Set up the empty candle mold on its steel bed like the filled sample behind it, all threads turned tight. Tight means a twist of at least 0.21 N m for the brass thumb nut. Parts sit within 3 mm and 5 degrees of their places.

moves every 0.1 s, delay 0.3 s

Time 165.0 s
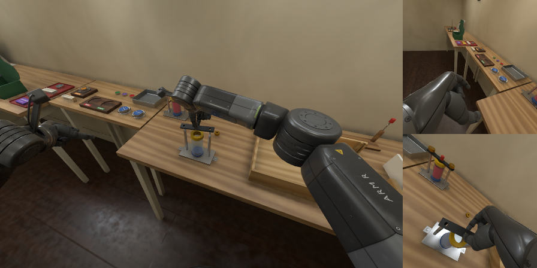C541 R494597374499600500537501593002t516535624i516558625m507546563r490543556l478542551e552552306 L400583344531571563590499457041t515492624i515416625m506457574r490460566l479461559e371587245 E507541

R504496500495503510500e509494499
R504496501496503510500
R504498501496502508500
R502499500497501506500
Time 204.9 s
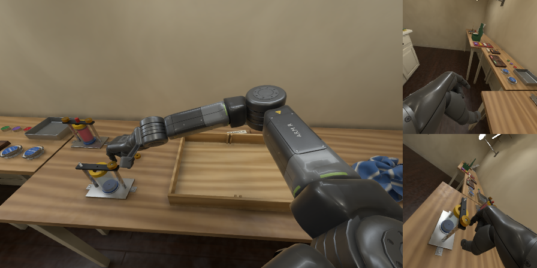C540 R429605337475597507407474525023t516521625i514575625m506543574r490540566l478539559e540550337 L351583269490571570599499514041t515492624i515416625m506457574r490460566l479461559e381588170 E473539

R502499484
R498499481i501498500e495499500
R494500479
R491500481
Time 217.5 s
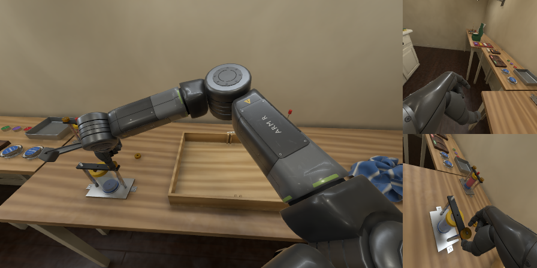C540 R422601334500600500439500579022t515521624i515572625m506543574r490540565l479539559e514535329 L351583269490571570599499514041t515492624i515416625m506457574r490460566l479461559e382587170 E473539

hold
R501499500
R502497500 L502499501t500498500i500503500
R506487502 L506501507t500492500i500505500
R512476504500501501500 L512504515t500490500i500505500
R527469510501505503500 L520506524t500496500i500505500
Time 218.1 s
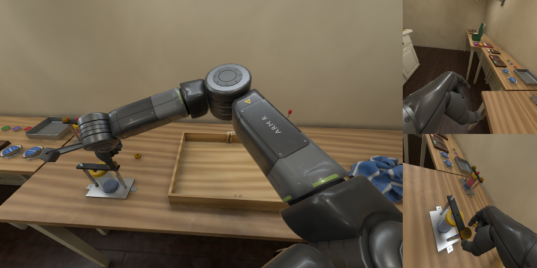C540 R422601334500600500439500579022t515521624i515572625m506543574r490540566l479539559e514535329 L351583269490571570599499514041t515492624i515416625m506457574r490460566l479461559e382587170 E473539

R541469516501508505500 L525507530t500497500i500505500
R552473521501510506500 L527505534t500502500i500501500e485499536
R556478522500511506500 L528503536t501495500i501505500m500500499
R558484522501512506500 L528502537t500499500i500502500m500500501
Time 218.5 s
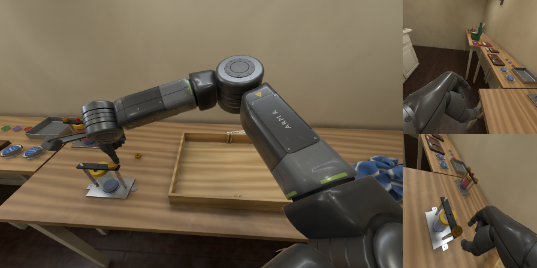C539 R426595336498600501441498580022t515521624i515572625m506543574r490540566l479539559e520531330 L355585274490571570599499514030t515484624i515421625m506457574r490460566l479461559e379584173 E473539

R559487523501512507500 L528500537t500496500i500504500m500499500
R559490523501512507500 L528499536t500499500i500499500m500500501
R559492523501512507500 L528498536i500499500
R559494522501513507500 L528496535i500499500
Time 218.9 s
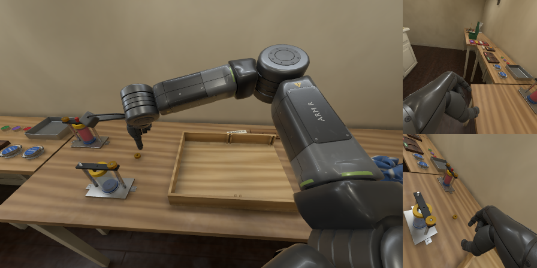C540 R448585345489599504455492589022t515521624i515572625m506543574r490540566l479539559e540527333 L365586289490571570599499515026t515482624i515426625m506457574r490460566l479461559e374587189 E473539

R560495523501513507500 L528495535e510507552
R559495522501513507500 L528494534t500501500e512503550
R559496522501514507500 L527495534e513500548
R559497522501514507500 L527495535500500500500
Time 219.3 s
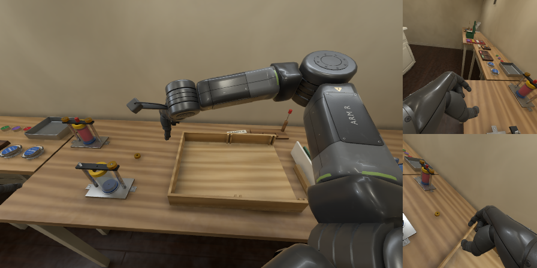C540 R470582354480598507472487595022t515521624i515572625m506543574r490540566l479539559e563529332 L375586303490571570599499514025t515481624i515425625m506457575r490460566l479461559e377595211 E473539

R559498522501514508500 L526495534
R558498522501514508500e546517473 L526495534
R558499521502515508500e543517471 L526496534
R558499521502515508500 L526496535500500500500
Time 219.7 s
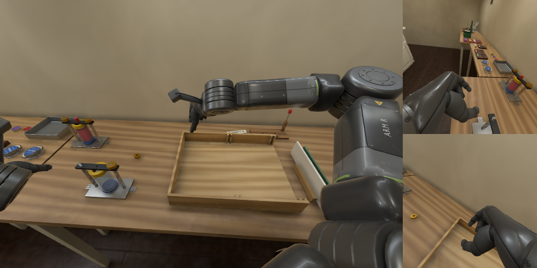C540 R492581363472595513491484598022t515521624i515572625m506543574r490540566l479539559e585535325 L385584316490571569599500515026t515481624i515425625m506457575r490460566l479461559e381595229 E473539

R558499521502514508500 L526497534
R558499522501514508500 L526499534
R557499522501514507500 L526501533e522493531
R557500521501515507500 L525504533500500500500e522492529
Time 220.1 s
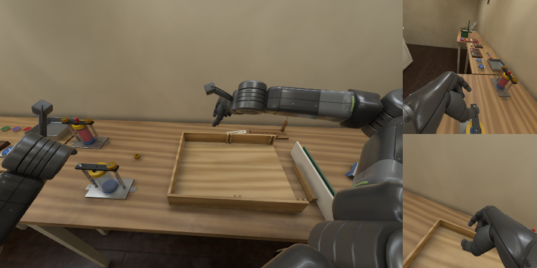C540 R514581372465591521512482598022t515521624i515572625m506543574r490540566l479539559e602543314 L395583330490572569599500515026t515481624i515425625m506457575r490460566l479461559e388594245 E473539

R556500521502515508500 L524506533e524493526
R557500521502515508500 L524510533e526496524
R557501521502514508500 L524514532e527498521
R557502521501514508500 L522521529e525501517
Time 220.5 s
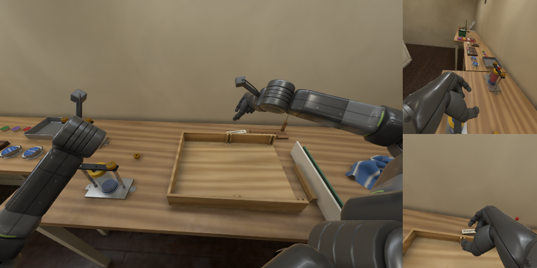C540 R536581381461587529532483593022t515521624i515572625m506543574r490540566l479539559e612550302 L405584343490572569599500515026t515481624i515425625m506457575r490460566l479461559e397592257 E473539

R557500521501514508500 L520525526
R557501521501514507500 L517531522
R557501521502514507500 L514535519500500500500
R556501522502513507500 L511538515
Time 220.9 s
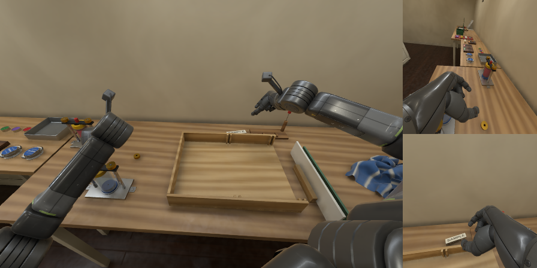C540 R558582391457582538550486585022t515521624i515572625m506543574r490540566l479539559e618555293 L414591356490572569599500515026t515481624i515425625m506457575r490460566l479461559e407591265 E473539

R556501521502513507500e501505495 L509539512
R556500521502513507500e500504500 L506541508e512511498
R556500521502512506500 L504541505e510511497
R556500521501512506500 L502537503e509510496
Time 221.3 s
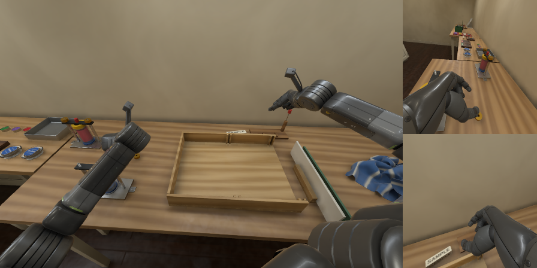C540 R580583400457577547566491575022t515521624i515572625m506543574r490540566l479539559e620556288 L419605364489572569599500515026t515481624i515425625m506457575r490460566l479461559e414594268 E473539

R555500521501511506500 L501533501e508510497
R553499521501511505500 L501524500
R549498519501509504500 L500516499
R537497514501507503500 L500508499
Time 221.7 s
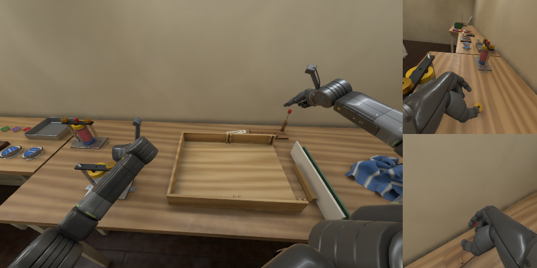C540 R599583408458573554576495565022t515521624i515572625m506543574r490540566l479539559e620557289 L421619366489572569599500515026t515481624i515425625m506457575r490460566l479461559e418599266 E473539

R525497509 L499505499
R512497504
hold
hold
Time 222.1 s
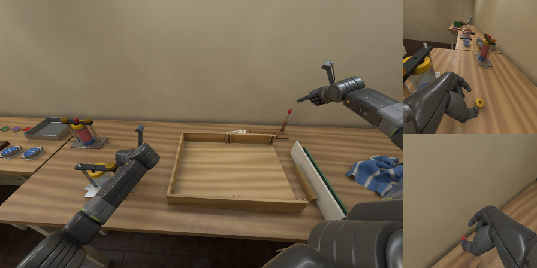C540 R619583416460570560584500555022t515521624i515572625m506543574r490540566l479539559e617554294 L421626366489572569599500515026t515481624i515425625m506457575r490460566l479461559e420601265 E473539

hold
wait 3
R497498497 L499499498
L498499498
R497498497
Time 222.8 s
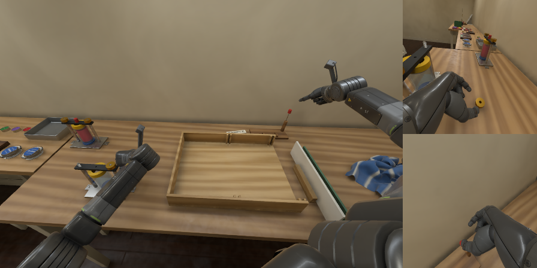C540 R621583417461570560584500554022t515521624i515572625m506543574r490540566l479539559e617554295 L421627366490572569599500515026t515481624i515425625m506457575r490460566l479461559e420601265 E473539

hold
hold
hold
L499506504
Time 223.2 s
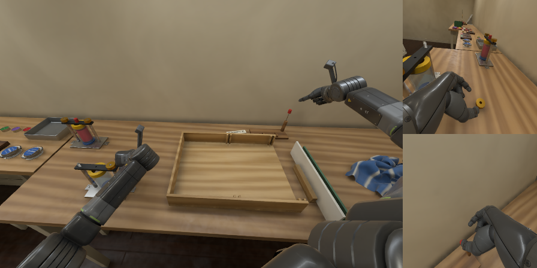C540 R621583417461570560584500554022t515521624i515572625m506543574r490540566l479539559e617554295 L421627366489572569599500515026t515481624i515425625m506457575r490460566l479461559e420601265 E473539

L498515510e508493509
L497521515500499500500e510488513
L497522517e512485515
L498517514e512487513
L498512509e509490509
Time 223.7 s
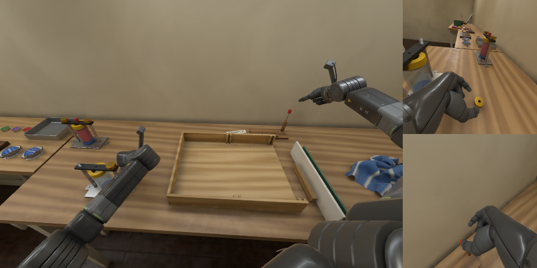C540 R621583417461570560584500554022t515521624i515572625m506543574r490540566l479539559e617554295 L420631369489572569599500515026t515481624i515425625m506457575r490460566l479461559e421601266 E473539

L498506504e506493506
L498504502e504494505
hold
hold
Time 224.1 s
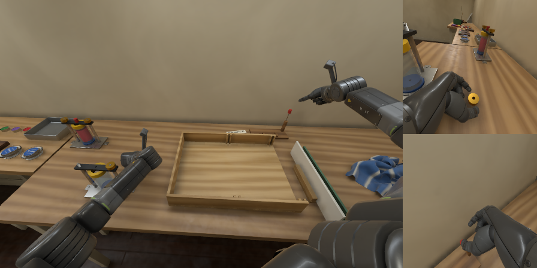C540 R621583417461570560584500554022t515521624i515572625m506543574r490540566l479539559e617554294 L420637374489572569599500516026t515481624i515425625m506457575r490460566l479461559e425596270 E473539

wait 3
Lt500494500i500505500
Lt500488500i500511500
Lt500488500i500512500
Lt500497499i500503499m500500499
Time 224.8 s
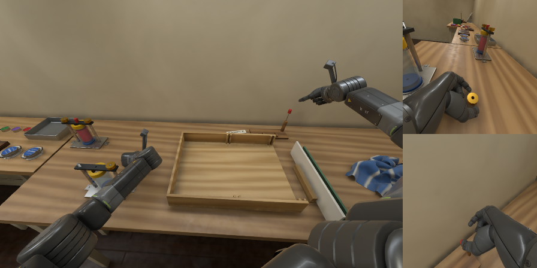C540 R621583417461570560584500554022t515521624i515572625m506543574r490540566l479539559e617554294 L419638375489572569599500516026t515481624i515425625m506457575r490460566l479461559e425594272 E473539

Lt501494498i501506498m500500498r500500499l500499499
Lt501487496i502512496m500500497r500500497l501500497
Lt501485496i502514496m500500497
Lt501484496i502516496m500500497r500500497l501499497
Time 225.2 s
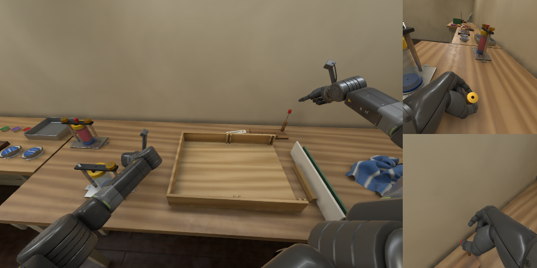C540 R621583417461570560584500554022t515521624i515572625m506543574r490540566l479539559e617554295 L419638375489572569599500516013t515473625i515433626m506457574r490460566l479461559e425595272 E473539

Lm500500497r500500497l501499497
Lm500500497
L500493499m500500497r500500497l500500498
L499484498e493491503
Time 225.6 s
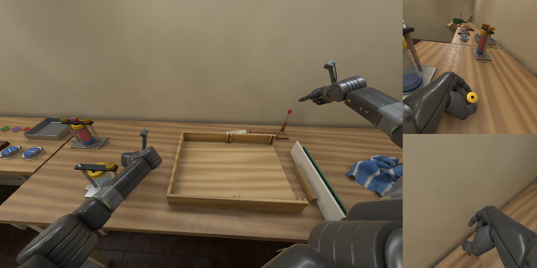C540 R621583417461570560584500554022t515521624i515572625m506543574r490540566l479539559e617554294 L419639375489572568599500516012t515472624i515434625m506457571r490460563l479461557e425595272 E473539

L498471498m500500497r500499497l500500498e484482505
L497459496e479477505
L495451493m500500497l500499498
L493445488r499499499
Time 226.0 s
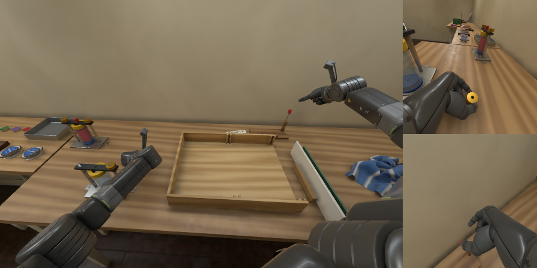C540 R621583417461570560584500554022t515521624i515572625m506543574r490540566l479539559e617554294 L419637375489572569599500516012t515472624i515434625m507456568r490460560l479460554e424594272 E473539

L489444484
L486445479m500499499r499499499l500499499
L482450475500503500500e467486488
L480458473500509500500e459488479
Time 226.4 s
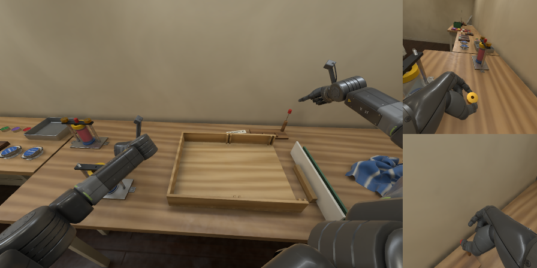C540 R621583417461570560584500554022t515521624i515572625m506543574r490540566l479539559e617554294 L418620372489572569599500516012t515472624i515434625m507456564r490459557l479459551e415586272 E473539

L478466472500514500500m500499499r500499499e455491471
L478473472500518500500e456495465
L479479474500520500500e458494462
L479484475500521500500
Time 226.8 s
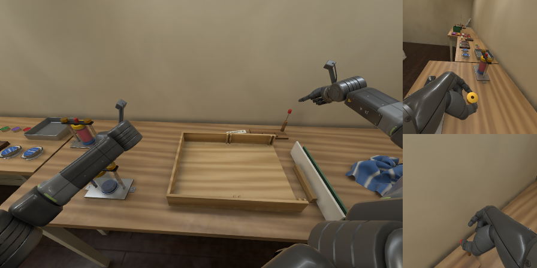C540 R621583417461570560584500554022t515521624i515572625m506543574r490540566l479539559e617554294 L412600364492572569599500511012t515472624i515434625m507455563r490458556l478458551e402581267 E473539

L480487475500522500500
L480490474500521500500
L479492473500521500500
L479495473500521499500
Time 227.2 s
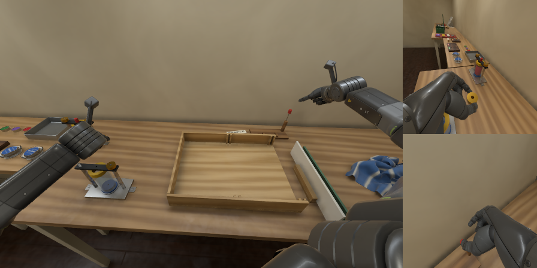C540 R621583417461570560584500554022t515521624i515572625m506543574r490540566l479539559e617554295 L405592355509572569599500486013t515472624i515434625m507455562r490457556l478458550e385579253 E473539

L478500472500521499500e477491450
L477506471500521499500e480490449
L479511474501518500500
L485516481501513500500
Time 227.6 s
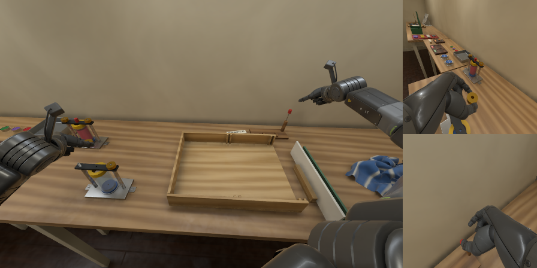C540 R621583417461570560584500554022t515521624i515572625m506543574r490540566l479539559e617554295 L398589345528572563591500459013t515472624i515434625m507455562r490457556l478458550e374577235 E473539

L492517489501507500500
L496515495
L498510499
hold
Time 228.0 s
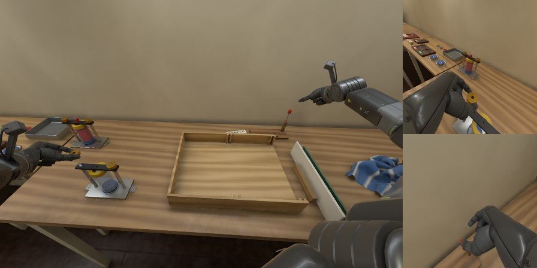C540 R621583417461570560584500554022t515521624i515572625m506543574r490540566l479539559e617554295 L392593335542572555579500439013t515472624i515434625m507455562r490457556l478458550e369575219 E473539

hold
hold
hold
hold
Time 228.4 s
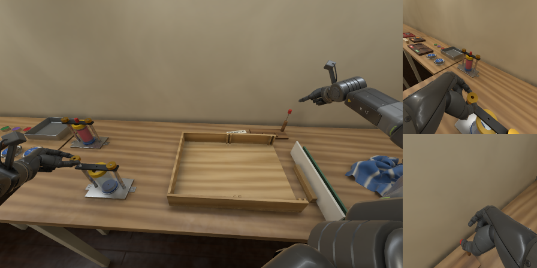C540 R621583417461570560584500554022t515521624i515572625m506543574r490540566l479539559e617554295 L391598334544572554578500437013t515472624i515434625m507455562r490457556l478458550e368576216 E473539

L500499499
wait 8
L499500499
L499502499499500500500
L499503499
L500504499
L499505499
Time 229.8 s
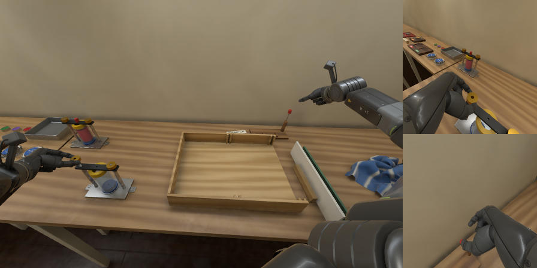C540 R621583417461570560584500554022t515521624i515572625m506543574r490540566l479539559e617554295 L391598334544572554578500437013t515472624i515434625m507455562r490457556l478458550e369576217 E473539

L499506499
L499506499
L499506499
L499506499
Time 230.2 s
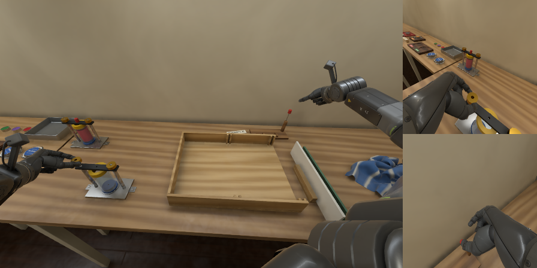C540 R621583417461570560584500554022t515521624i515572625m506543574r490540566l479539559e617554295 L391600334544572553578500437013t515472624i515434625m507455562r490457556l478458550e369577217 E473539

L499505499
L499504499
hold
L499499499
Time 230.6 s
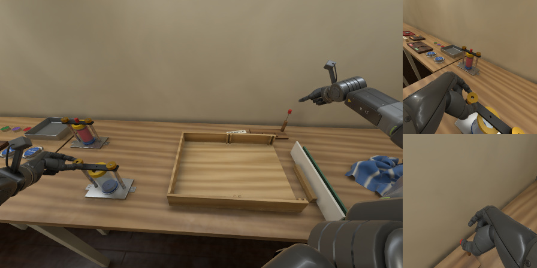C540 R621583417461570560584500554022t515521624i515572625m506543574r490540566l479539559e617554295 L391602334544572554578500437013t515472624i515434625m507455562r490457556l478458550e369578216 E473539

hold
hold
hold
hold
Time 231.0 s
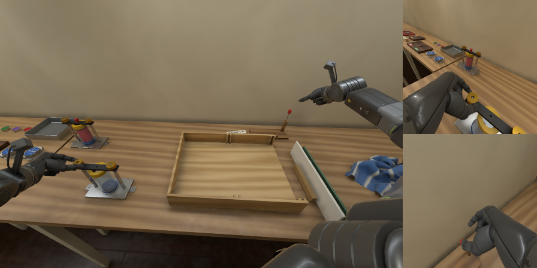C540 R621583417461570560584500554022t515521624i515572625m506543574r490540566l479539559e617554295 L391602334544572554578500437013t515472624i515435625m507455562r490457556l478458550e369578217 E473539

hold
L499499499t500491498i501509498
L499498499500501501500t500499500i500501500
L499497499499504506500t500501500i500499500
L500497500497508512500t500501500i500499500
L500496500496510516500t500502500i500498500
L501497501495511517500t500502500i500497500
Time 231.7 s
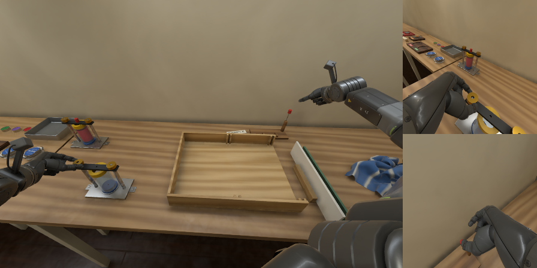C540 R621583417461570560584500554022t515521624i515572625m506543574r490540566l479539559e617554295 L391602334543573553577500436014t515473625i515434626m507455562r490457556l478458550e369578217 E473539

L501497501496511517500t500505500i500495500m500501504r500502502l500500502
L502498501496511516500t500504500m500501506r500502506l500501503
L502499500496510516500i500498500r500501505l501502506
L502499500495510517500m500500506r500500503l500501503
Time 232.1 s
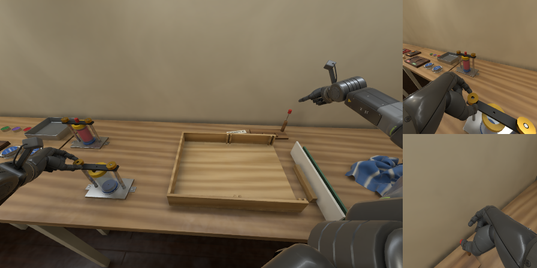C540 R621583417461570560584500554022t515521624i515572625m506543574r490540566l479539559e617554295 L391602334534583544567512426018t515475625i515431626m507455562r490458556l478458550e369575219 E473539

L501500499495510517500m500500505r500500502l501502503
L502500499496511516500m499501505r500500502l501501503
L502502499496511516500m499500502l501501503
L502502500496511517500m500500502r500500502
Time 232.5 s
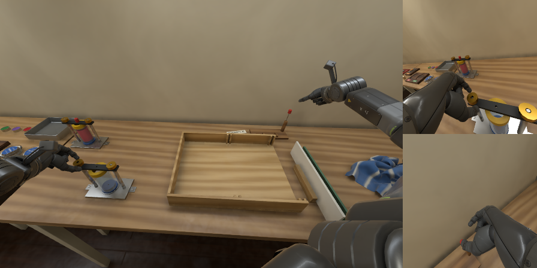C540 R621583417461570560584500554022t515521624i515572625m506543574r490540566l479539559e617554295 L391602334522591536554519418022t515479625i515428626m507456569r490459561l478460555e369573222 E473539

L502503499496510517500m500500501r500500502l500500502e500492507
L502503499496510516500r500500502
L501502498497507510500r500500502
hold
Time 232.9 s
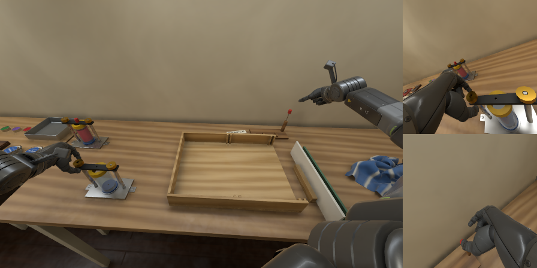C540 R621583417461570560584500554022t515521624i515572625m506543574r490540566l479539559e617554295 L392603334503596528535525410022t515479625i515428626m506456574r490459564l479461558e369571225 E473539

hold
hold
L506500494
L512500490
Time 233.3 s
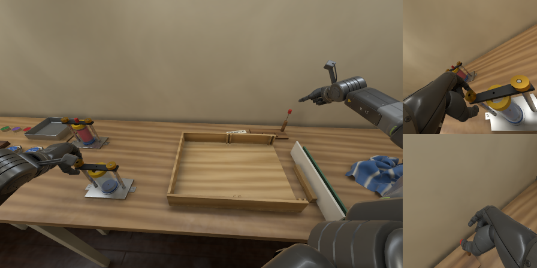C540 R621583417461570560584500554022t515521624i515572625m506543574r490540566l479539559e617554295 L392604334494597524524525406022t515479625i515428626m506457574r490459566l479461560e369569226 E473539

L515500488
L512499488
L508499487i501508499
L502499485i501510499
L495500485i501511499
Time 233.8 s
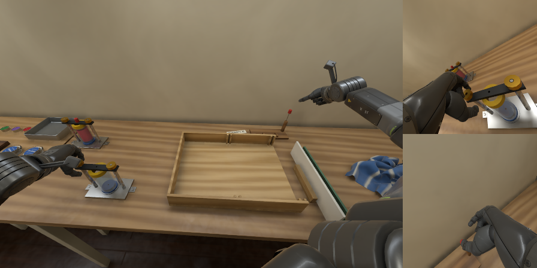C540 R621583417461570560584500554022t515521624i515572625m506543574r490540566l479539559e617554295 L395604332494597525524526406025t515479625i514421626m506457574r490459566l479461560e369569225 E473539

L489500486i500510499
L483500489i499507499
L479500492i498502499
L479501498i498498500
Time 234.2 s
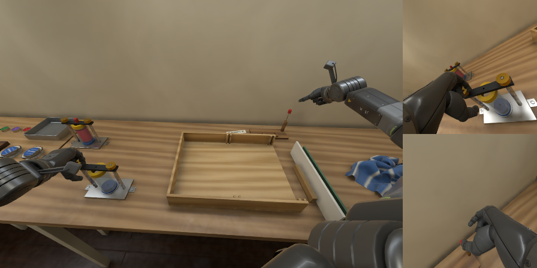C540 R621583417461570560584500554022t515521624i515572625m506543574r490540566l479539559e617554295 L397604327494597525524526406023t515479625i517427626m506457574r490459566l479461560e367569222 E473539

L482501502500499500500i498495500
L488500507i499495501
L492499509i500494501
L498499511
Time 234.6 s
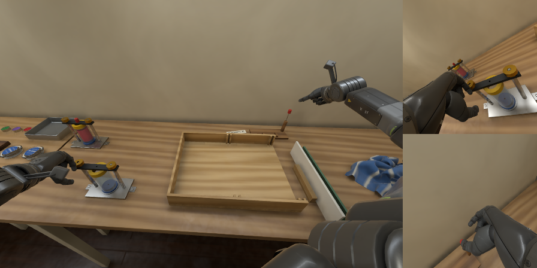C540 R621583417461570560584500554022t515521624i515572625m506543574r490540566l479539559e617554295 L391604325494597525524526406019t515479625i516434624m506457574r490459566l479461560e367569218 E473539

L503499511i500498500
L508499510
L513499508
L517499504e503499512
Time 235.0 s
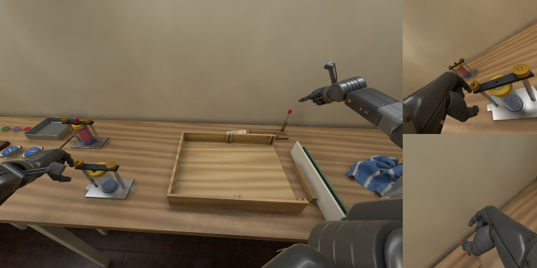C540 R621583417461570560584500554022t515521624i515572625m506543574r490540566l479539559e617554295 L388604328494597525525525407022t515479625i515428625m506457574r490459566l479461560e367569220 E473539

L519499501i501503500
L518499496i502506500
L515499491i502509500
L508499487i502511499
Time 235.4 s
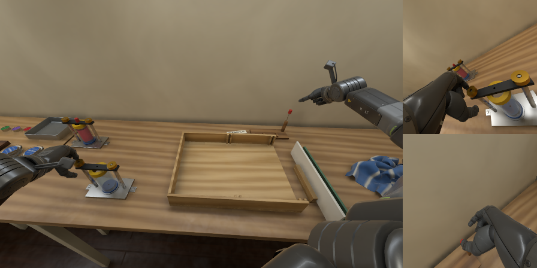C540 R621583417461570560584500554022t515521624i515572625m506543574r490540566l479539559e618554295 L392604332493597525525525407025t515479625i514423626m506457574r490459566l479461560e369569224 E473539

L502499485i501511499
L494500485i500510498
L489500486
L483501489
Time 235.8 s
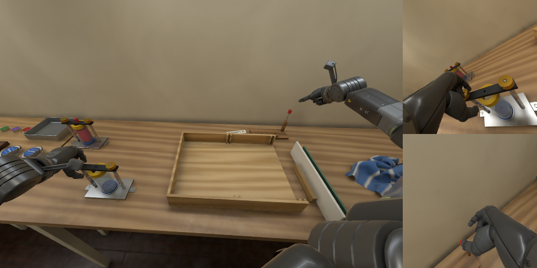C540 R621583417461570560584500554022t515521624i515572625m506543574r490540566l479539559e617554295 L397604330494597525524526407024t515479625i516424626m506457574r490459566l479461560e368570224 E473539

L481501492i499499500
L480501497i498496501
L482501501i498494501
L486500506i498492502
